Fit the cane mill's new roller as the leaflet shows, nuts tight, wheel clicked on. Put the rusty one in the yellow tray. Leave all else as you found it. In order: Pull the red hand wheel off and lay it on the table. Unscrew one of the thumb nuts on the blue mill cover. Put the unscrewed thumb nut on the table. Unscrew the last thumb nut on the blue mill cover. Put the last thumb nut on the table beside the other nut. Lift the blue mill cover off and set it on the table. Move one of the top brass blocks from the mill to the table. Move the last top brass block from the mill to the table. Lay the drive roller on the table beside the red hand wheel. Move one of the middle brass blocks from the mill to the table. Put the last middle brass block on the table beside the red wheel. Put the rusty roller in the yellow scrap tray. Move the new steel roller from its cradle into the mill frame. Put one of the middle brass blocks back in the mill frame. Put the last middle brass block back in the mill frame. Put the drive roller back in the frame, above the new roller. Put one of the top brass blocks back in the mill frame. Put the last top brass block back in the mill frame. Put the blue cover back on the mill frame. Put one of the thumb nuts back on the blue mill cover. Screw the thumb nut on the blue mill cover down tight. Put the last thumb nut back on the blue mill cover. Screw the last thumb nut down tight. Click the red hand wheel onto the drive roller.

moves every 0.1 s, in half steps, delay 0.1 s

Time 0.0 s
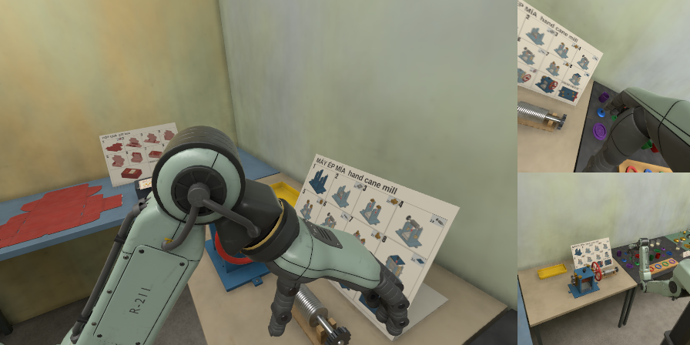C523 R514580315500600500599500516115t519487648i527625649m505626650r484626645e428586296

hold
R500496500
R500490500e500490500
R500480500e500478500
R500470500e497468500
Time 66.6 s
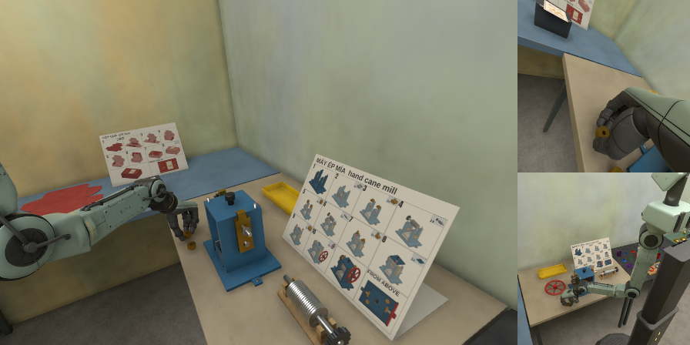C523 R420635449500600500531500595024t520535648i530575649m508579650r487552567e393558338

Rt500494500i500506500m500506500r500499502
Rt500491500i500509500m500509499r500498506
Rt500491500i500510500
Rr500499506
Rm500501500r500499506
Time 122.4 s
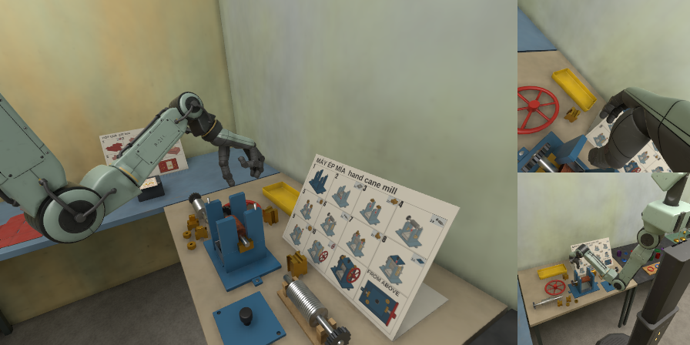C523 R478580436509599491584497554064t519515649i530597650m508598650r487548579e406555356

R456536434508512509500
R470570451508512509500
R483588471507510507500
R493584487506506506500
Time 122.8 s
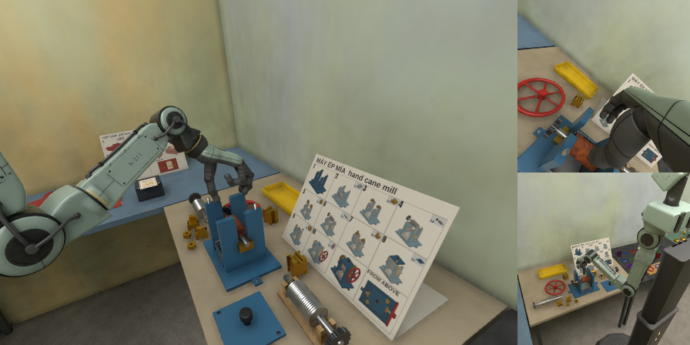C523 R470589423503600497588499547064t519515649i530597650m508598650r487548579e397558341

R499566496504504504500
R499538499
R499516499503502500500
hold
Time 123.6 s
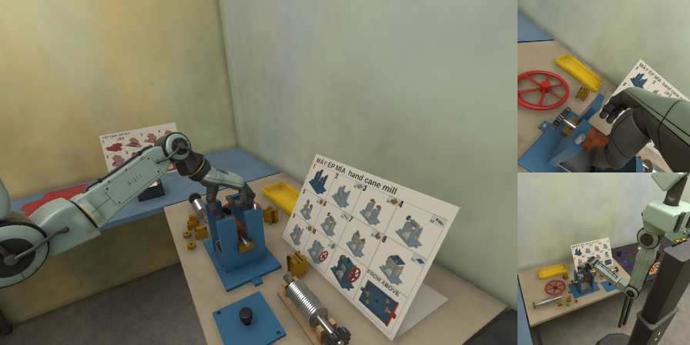C523 R469602422500600500590500544064t519515649i530597650m508598650r487548580e393558336

R503534500
R503542500
R501540501
R500538500
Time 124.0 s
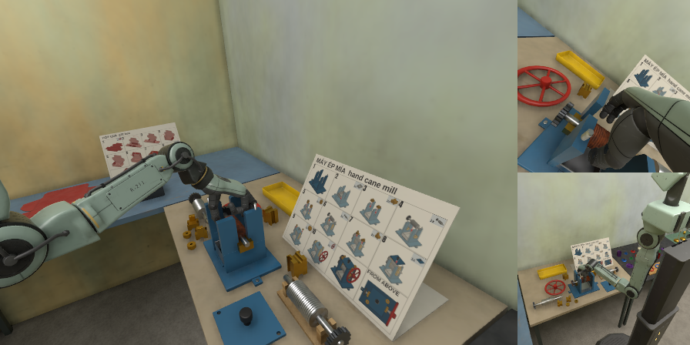C523 R469609423500600500590500544064t519515649i530597650m508598650r487548580e393558336

R499534499
R499520499
R500504500500500500500
hold
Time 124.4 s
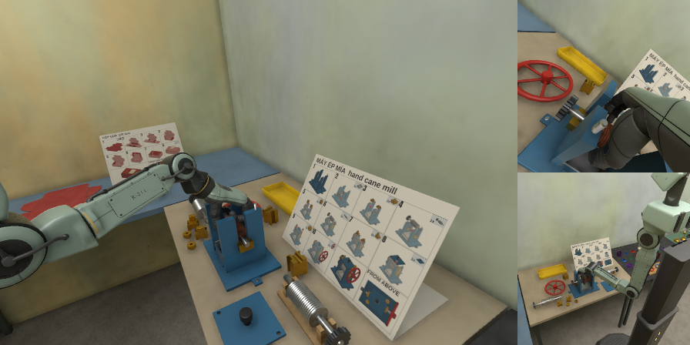C523 R469615423500600500590500544064t519515649i530597650m508598650r487548580e393558336

hold
Rt500502500i500498500m500498500
Rt500505500i500495500m500495500
Rm500495500
Rt500504500i500495500m500495500
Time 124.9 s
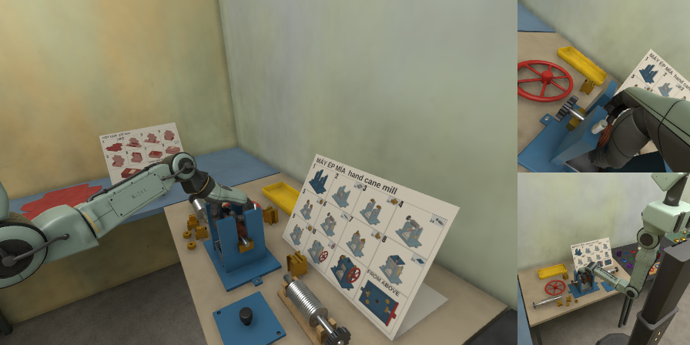C523 R469615423500600500590500544058t519517649i530594650m508594650r487548580e393558336

Rt500504500i500495500m500495500
Rt500504500i500495500m500495500
Rt500504500i500495500m500495500
Rt500499500i500495500m500495500
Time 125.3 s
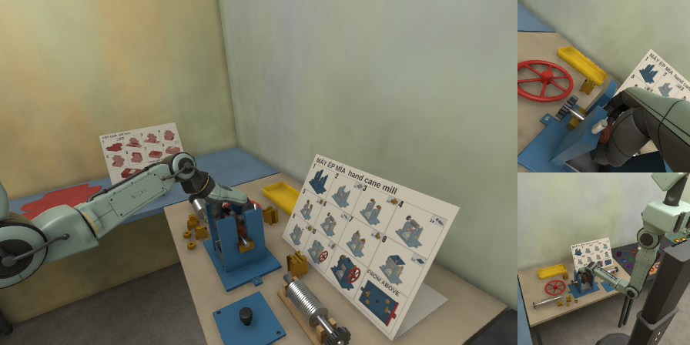C523 R469615423500600500590500544048t520521649i530588650m508588650r487548580e393558336

Ri500499500m500499500
Rt501515497i500494498m500494498r500500499
Rt502530493i499488497m500489496r500500496
Rt503540488i498482495m499483493
R500496500t503537489m499483494r500500496
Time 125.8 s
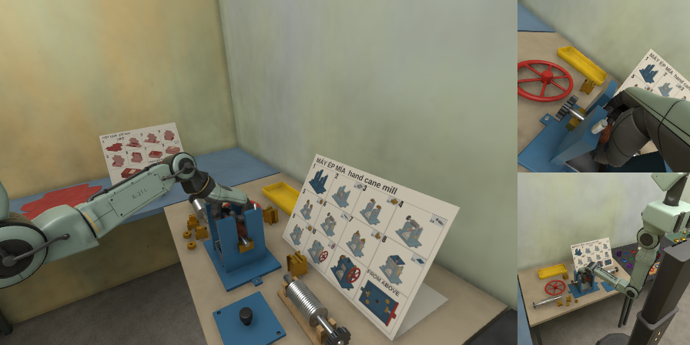C523 R469615422500600500590500544044t520523648i531586650m508586650r487548578e393558336

R500478500t503537489i498480495m499481494r500500497
R500456500r500500497
R503438503r500501497
R501426501
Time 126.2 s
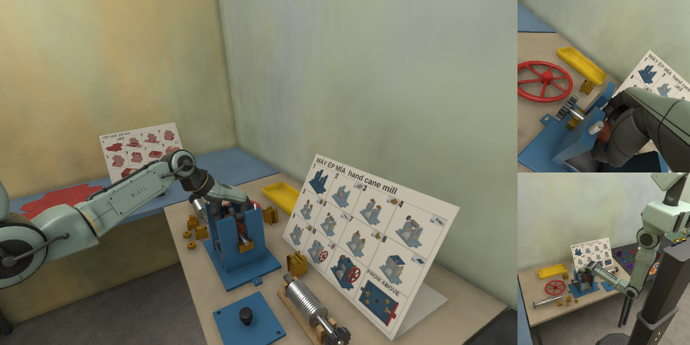C523 R469612422500600500590500544043t519523649i530585650m508585650r487548573e392558336

R500426500t504538488r500501497
R500432500
R500436500r500501497
R501432504
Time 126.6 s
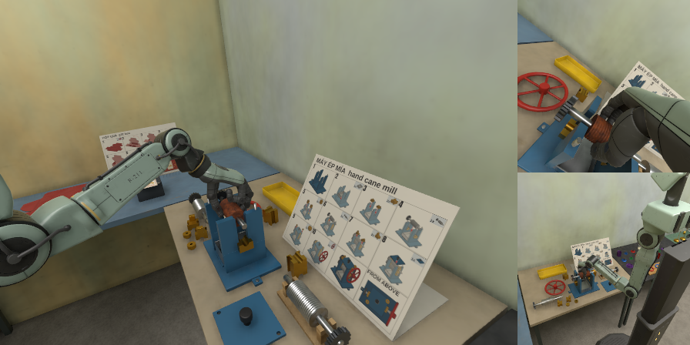C523 R469598422500600500590500544043t520523649i530585650m508585650r487550570e394558337

R504420518499500499500
R508412537500500497500r500501499
R516422562501500496500
R523442584501500496500
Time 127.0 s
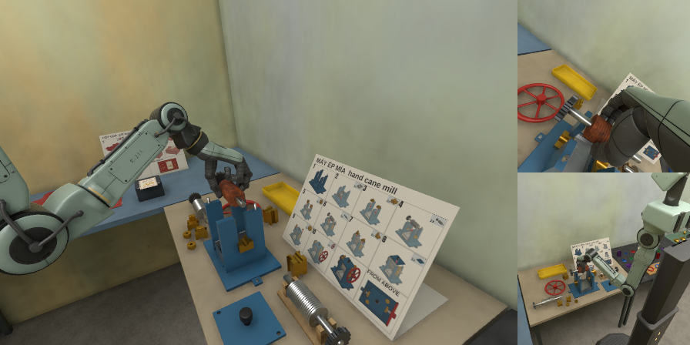C523 R470583426502600500590499544043t520523649i530585650m508585650r487551568e398558344

R530462594
R537472595503500497500
R544476591
R550476588503500497500
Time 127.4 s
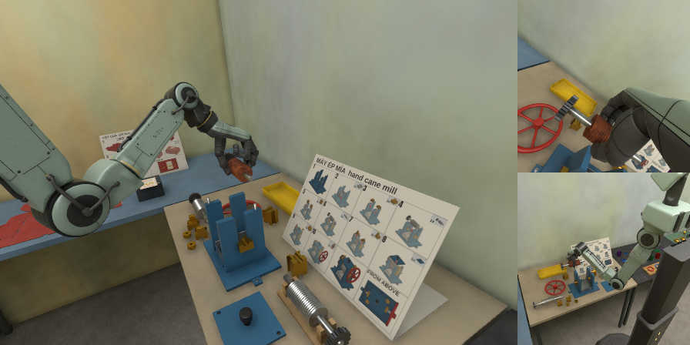C523 R477575446504600501590496544043t520523649i530585650m508585650r487551568e408554361

R557476584503500494500
R561478583
R564478580504500496500
R565478579506500494500
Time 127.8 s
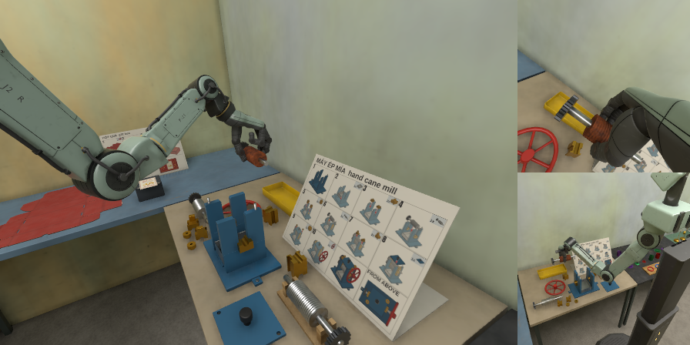C523 R489572466505600501590495544043t520523649i530585650m508585650r487551568e418545378

R567480575
R565482573504498496500
R557486564504498496500
R549490556504500496500t502538489
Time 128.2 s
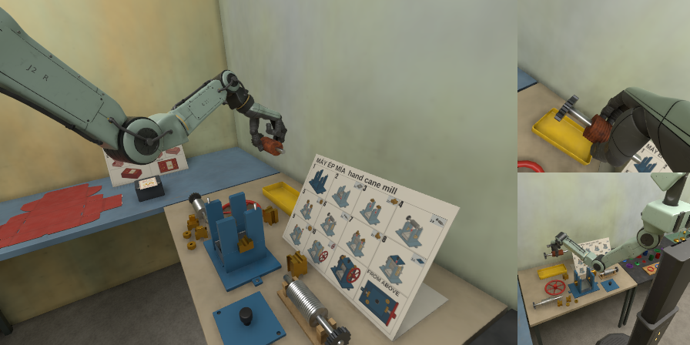C523 R504570483507600502589492544043t520523649i530585650m508585650r487551568e429532393

R546492550503500494500
R538498542504500493500
R529506530
R515504516
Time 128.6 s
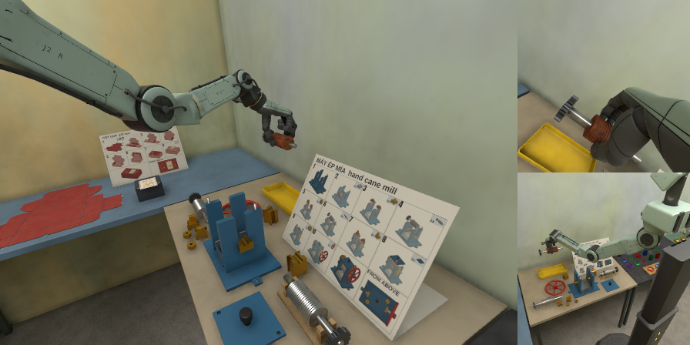C523 R514571495510599503589490544043t519523649i530585650m508585650r487551568e436519403

hold
R500488497
hold
hold
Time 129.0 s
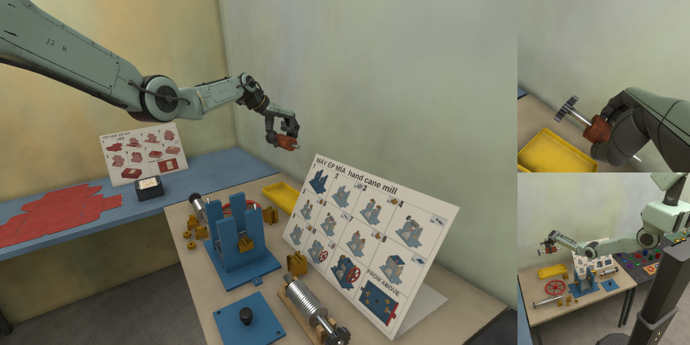C523 R516573497511599504589488544043t519523649i530585650m508585650r487551568e438515405

hold
R499490499
R497488497
hold
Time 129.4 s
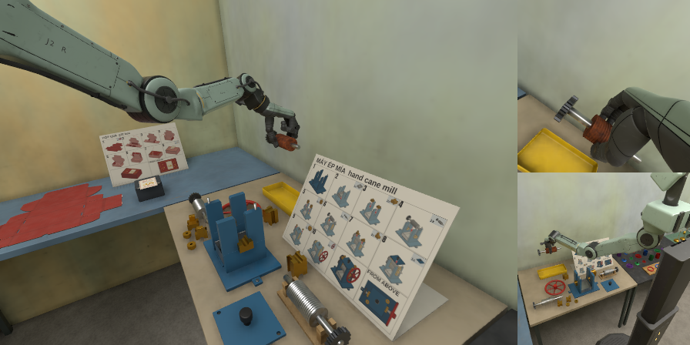C523 R517573497511599505589488544043t519523649i530585650m508585650r487551568e438516405

hold
hold
hold
R499492499
R499500499e500510500
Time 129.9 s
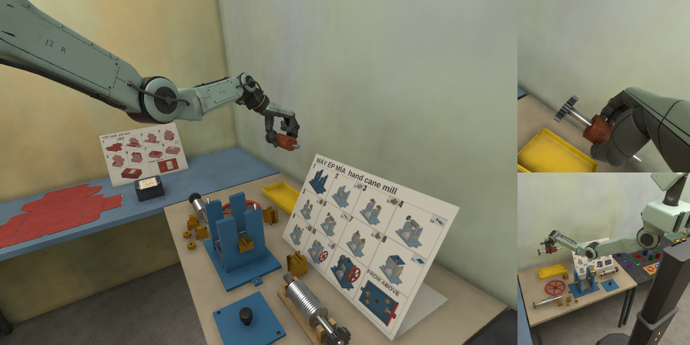C523 R516573497511599505589488544043t519523649i530585650m508585650r487551568e438516404

R499510499e500522500
R499522496e500534500
R499530499e500538500
R499542499e500540500
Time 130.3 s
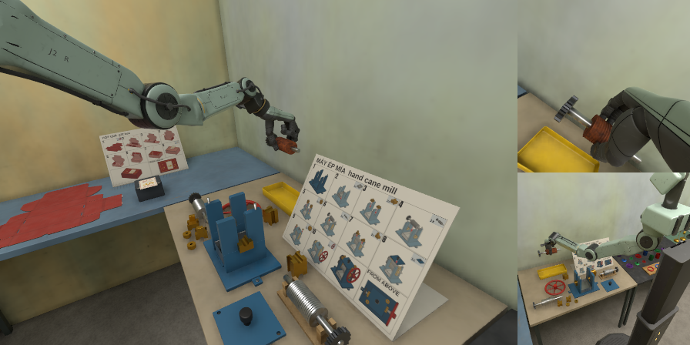C523 R516577497511599505589488544043t519523649i530585650m508585650r487551568e438520404

R499542499e500540500
R499534499e500540500
R499528499e500542500
R497528497e500544500
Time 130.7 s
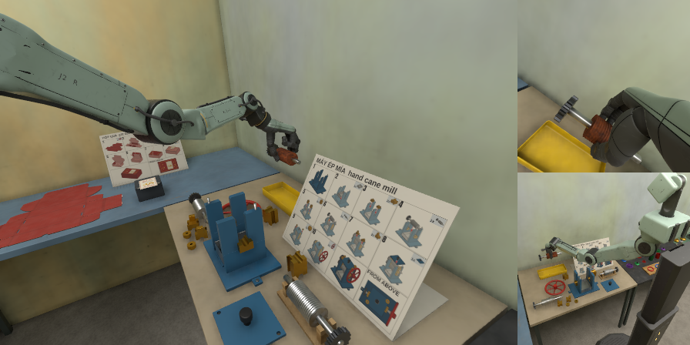C523 R516588497511599505589488544043t519523649i530585650m508585650r487551568e438529405

R497530497e500542500
R499530499e500540500
R499530499e500540500
R499530499e500540500
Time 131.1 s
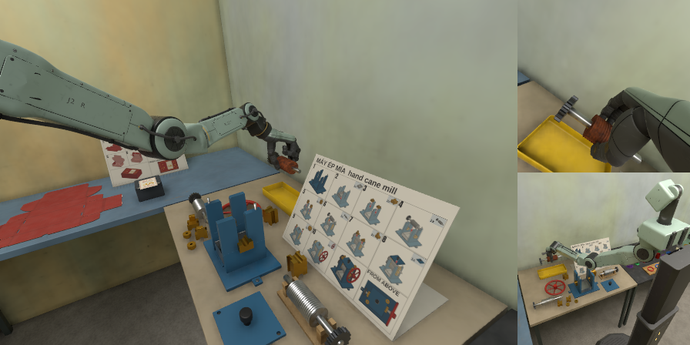C523 R516597497511599505589488544043t519523649i530585650m508585650r487551568e438538404

R499532499e500540500
R499530499e500542500
R499530499e500542500
R499532499e500542500
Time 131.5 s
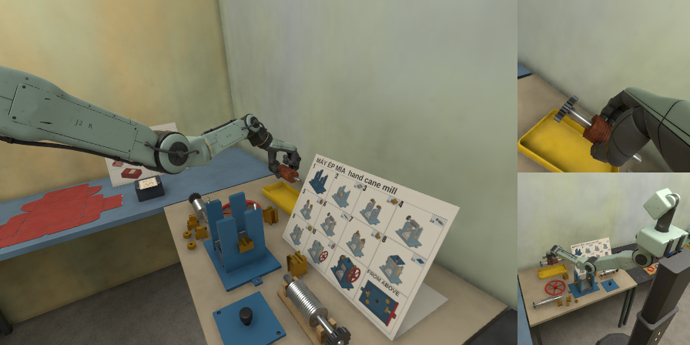C523 R516606497511599505589488544043t519523649i530585650m508585650r487551568e438547405

R497534497e500542500
R499530499e500540500
R499528499e500540500
R499522499e500542500
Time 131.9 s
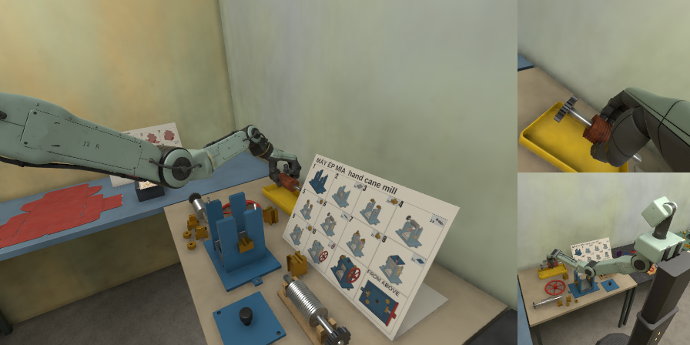C523 R516615497511599505589488544043t519523649i530585650m508585650r487551568e438557405

R499514499e500540500
R499502499
hold
hold
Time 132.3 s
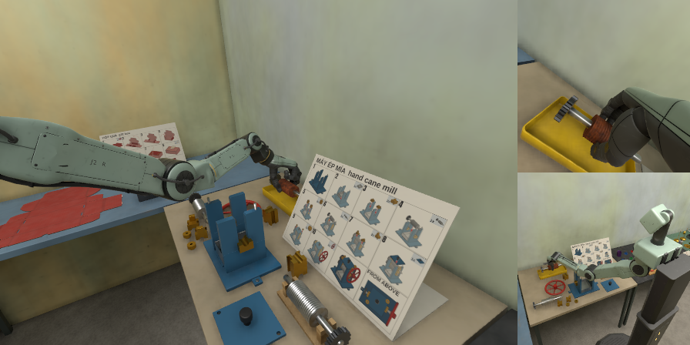C523 R516621497511599505589488544043t519523649i530585650m508585650r487551568e438564404

R499508499
R500524500
R499532499
R499530499
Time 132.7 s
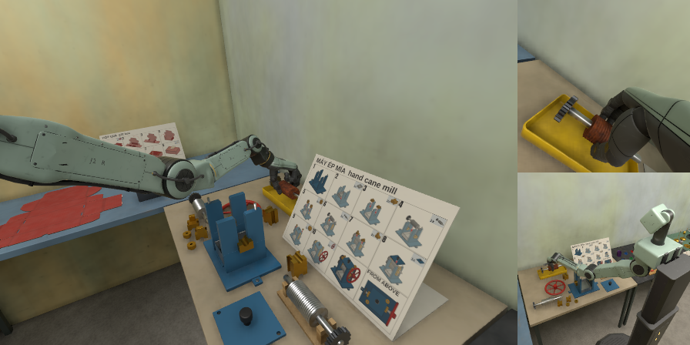C523 R516624497511599505589488544043t519523649i530585650m508585650r487551568e438563405

R500522497
R499512499
R499502499
hold
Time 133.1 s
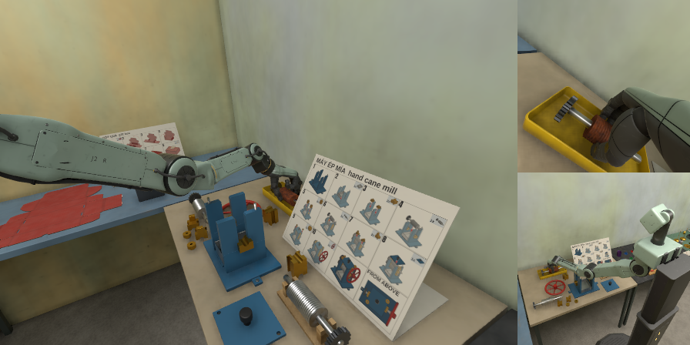C523 R517631497511599505589488544043t519523649i530585650m508585650r487551568e439561406

hold
hold
R500496500499502499500t501520496i499491498m500491497
Rt499500500i500499500m500499500
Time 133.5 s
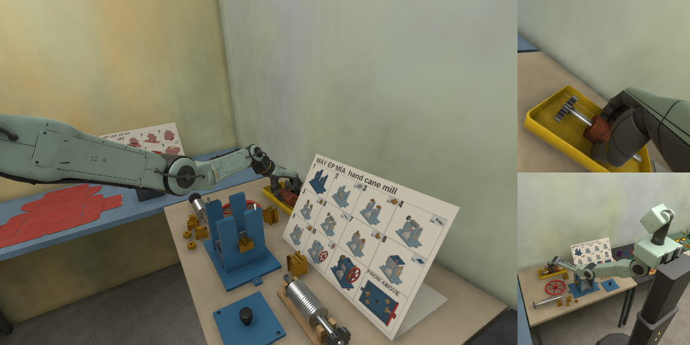C523 R517632497511599505589488544043t519523649i530585650m508585650r487551568e439562406

R499496499t500499500i500501500m500501500
Ri500501500
Rt501501500i500501500m500501500
Rt501500500i500501500m500501500
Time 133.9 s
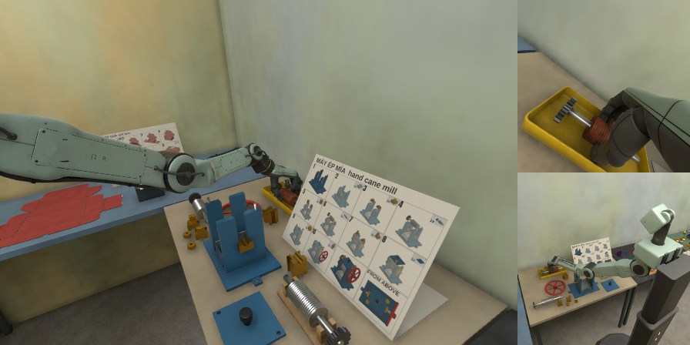C523 R517631497512599504589487544048t519520649i530587650m508587650r487551568e439560407

Rt500496500i500504500m500504500r500500501
R499500499t500494499i500509499m500508499r500498506
R499480499t500497500i500508500r500499506
R499460499i500503500m500503500r500499506
R499452499t500502500r500499506
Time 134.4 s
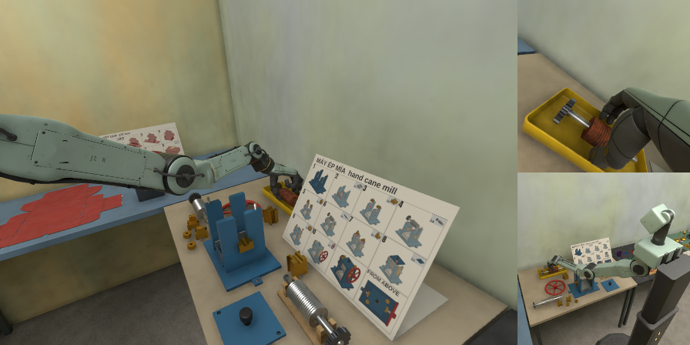C523 R517628497512599504589488544060t519516649i530596650m508595650r487550573e438561406

R500458500i500498500m500499500r500499505
R500476500r500499504
hold
hold
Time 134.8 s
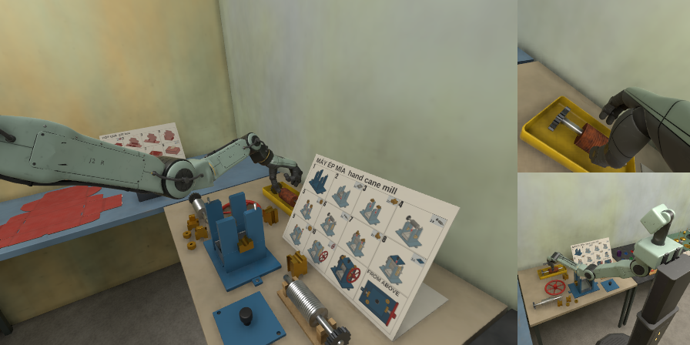C523 R516621497512599504589488544057t519518649i530594650m508594650r487549579e438563405

hold
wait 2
R501500501
hold
R501500501
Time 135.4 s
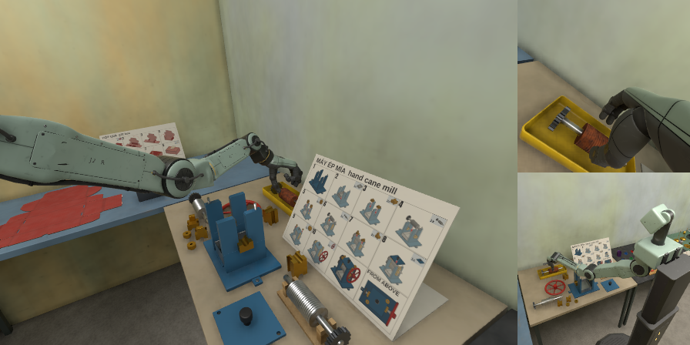C523 R516621497512599504589488544057t519518648i530594650m508594650r487548579e438563405

hold
hold
hold
R499498499
R500490500e500494497
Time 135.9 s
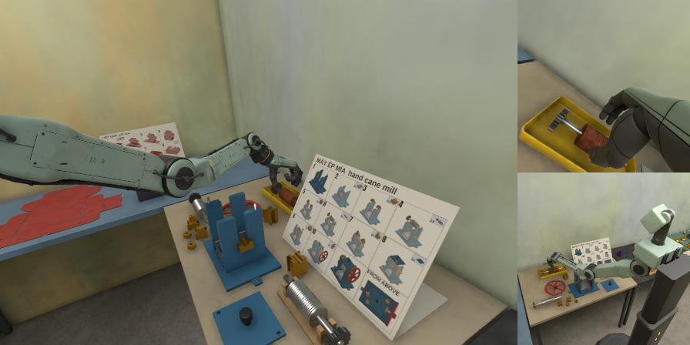C523 R517621497512599504589488544057t519518648i530594650m508594650r487548579e438562406

R500480500e500480497
R501466499e500468497
R501458499e500464497
R500452500e500464497
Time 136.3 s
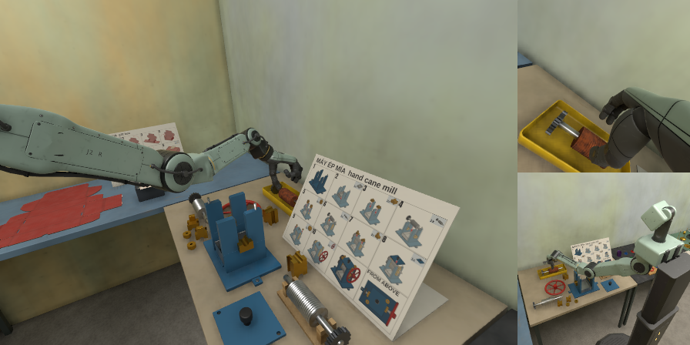C523 R517616497512599504589488544057t519518648i530594650m508594650r487548579e438559405

R500458500e499464499
R500464500e499464499
R500466500e499464499
R500464500e499464499
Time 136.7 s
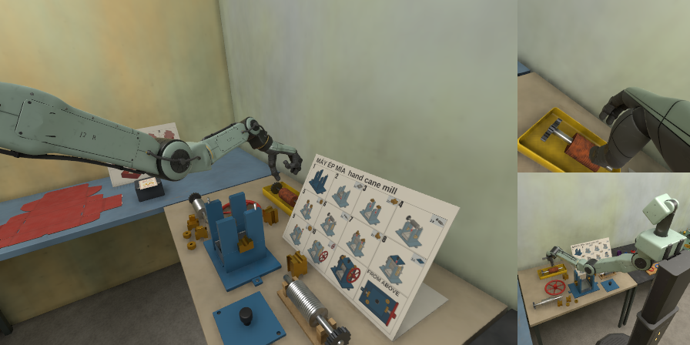C523 R517606497512599504589488544057t519518648i530594650m508594650r487548579e438551405

R500466500e499464499
R500466500e499464499
R500464500e499464499
R500464500e499464499
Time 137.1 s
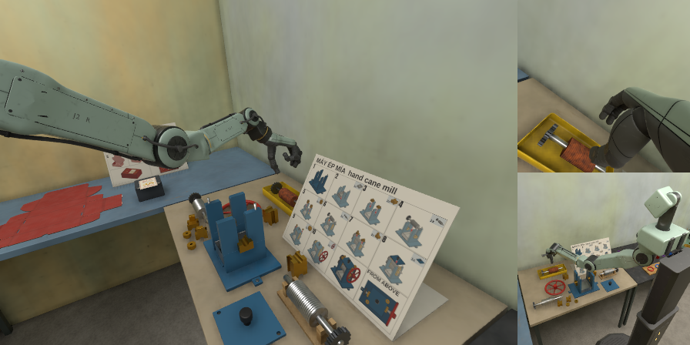C523 R517599497512599504589488544057t519518648i530594650m508594650r487548579e438543405

R500466500e499464499
R500464500e499464499
R500462500e500464497
R500464500e500464497
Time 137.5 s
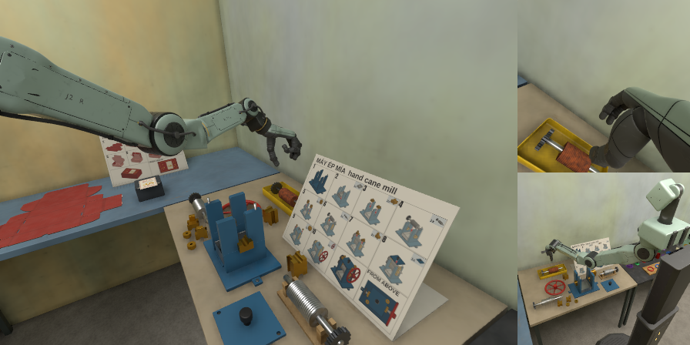C523 R517591497512599504589488544057t519518648i530594650m508594650r487548579e438535405

R500466500e500464497
R500464500e499464499
R500464500e499464499
R500464500e500466497
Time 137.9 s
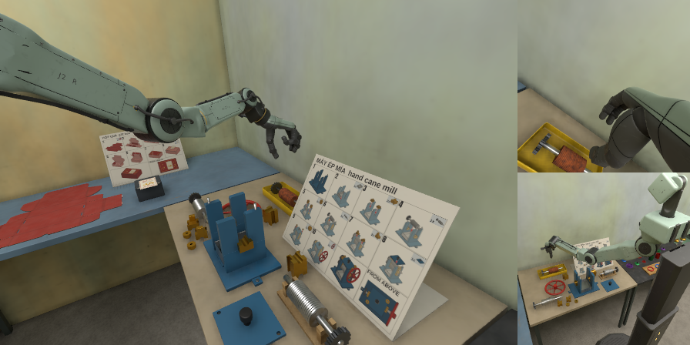C523 R517583497512599504589488544057t519518648i530594650m508594650r487548579e438527405

R500466500e500466497
R500466500e500466497
R500466500e500466497
R500472500e500466497
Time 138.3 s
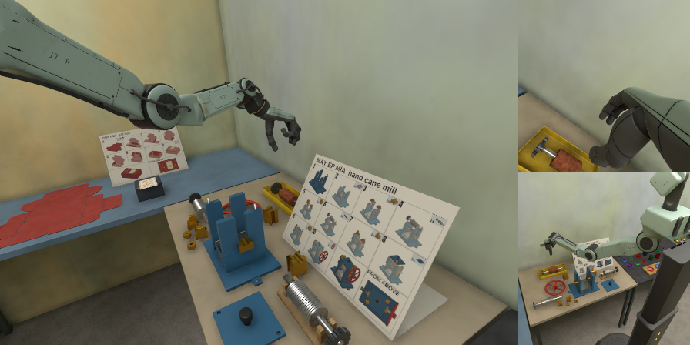C523 R517575497512599504589488544057t519518648i530594650m508594650r487548579e438520405

R500482500e501468499
Re499480499
hold
hold
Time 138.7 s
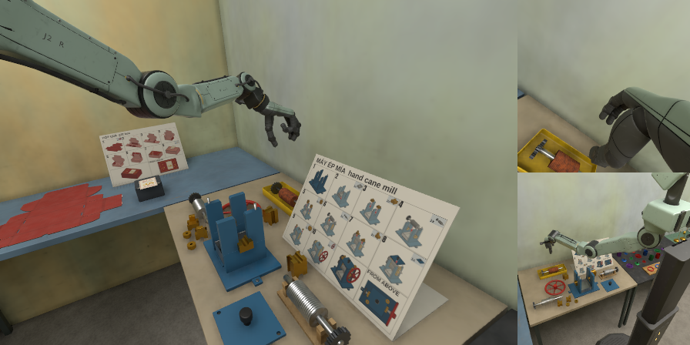C523 R517572497512599504589488544057t519518648i530594650m508594650r487548579e438513405

hold
hold
R500492489504506504500t500498500i500502500m500503500
R502488479510516510500t500497500i500504500m500504500
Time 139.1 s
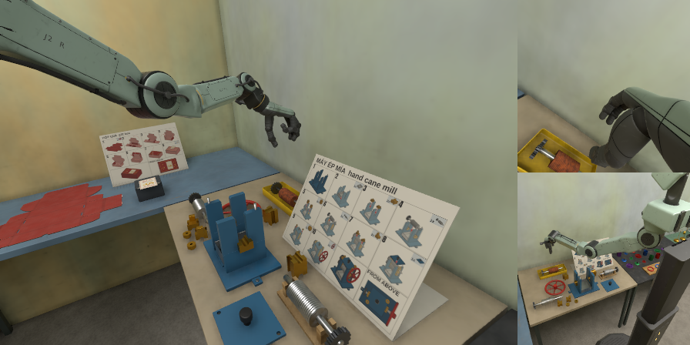C523 R517572497511599504589488543057t519518648i530594650m508594650r487548579e438513405

R502492465511524514500t500497500
R501500452511530517500
R502506445512532519500
R502510442512532519500
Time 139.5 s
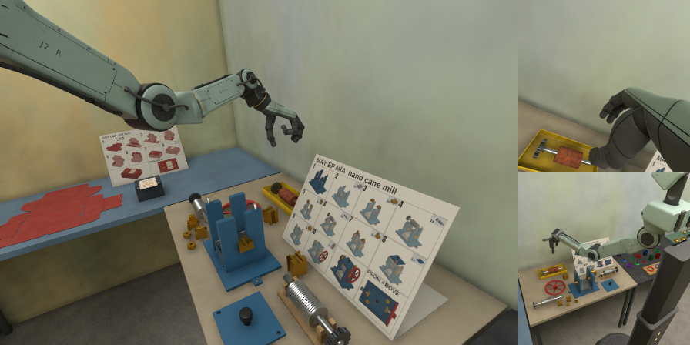C523 R516571488502599512597495524064t519515648i530598650m508598650r487548579e438519401

R502514442511532517500
R501514443511532517500
R502514442511532517500
R501516441511532517500
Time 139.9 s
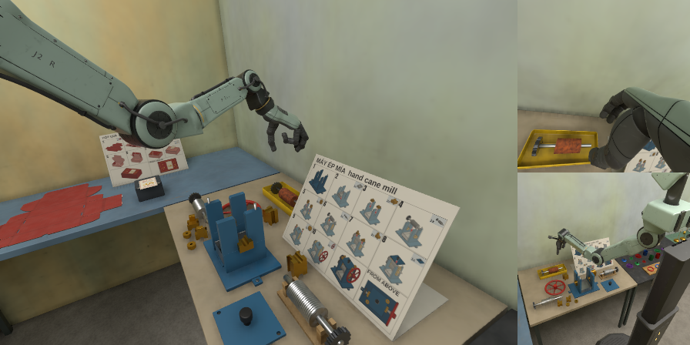C523 R516574476493597523600507500064t519515648i530598650m508598650r487548579e437526393

R501518441508532517500
R501518441508532517500
R501520441511532517500
R499520439511532517500
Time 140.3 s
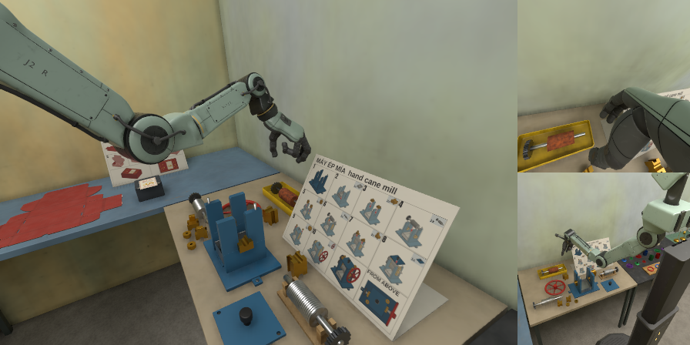C523 R517577463488594533595520476064t519515648i530598650m508598650r487548579e436532386

R499518439510532516500
R499520439510534516500
R498520438510534516500
R498520438508532514500
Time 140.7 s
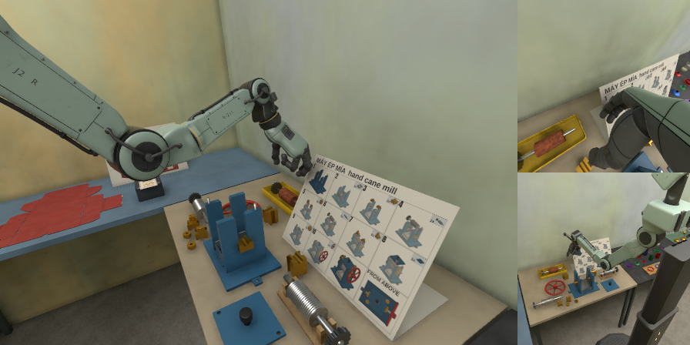C523 R516581450487589544583534455064t519515648i530598650m508598650r487548579e435537378

R500520436507534516500
R500520436507534516500
R498520438507534513500
R498522435504536513500
